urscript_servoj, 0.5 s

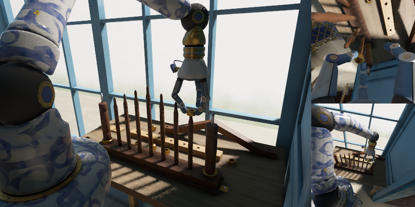R joints -25 38 -64 108 34 62 1, 433 -176 240, -9 -3 -100, 58 -81 -2, 56, tips 0 -23 146, 55 32 147, -19 11 147. Torso joints 570. Base. Camera -115 -400 473, 79 51 -34, 53 -85 -4
servoj([-0.4399, 0.6586, -1.1255, 1.8886, 0.5882, 1.0749, 0.0208])
rq_move(155)
set_thumb([0.000, -0.023, 0.146])
set_index([0.055, 0.032, 0.147])
set_middle([-0.019, 0.011, 0.147])
set_torso([0.570])
set_base([0.000, 0.000, 0.0000])

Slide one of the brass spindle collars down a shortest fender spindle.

servoj([-0.3150, 1.0097, -1.0504, 1.4717, 0.4280, 1.5370, 0.1711])
rq_move(182)
set_thumb([0.000, -0.018, 0.144])
set_middle([-0.015, 0.004, 0.144])
set_torso([0.571])
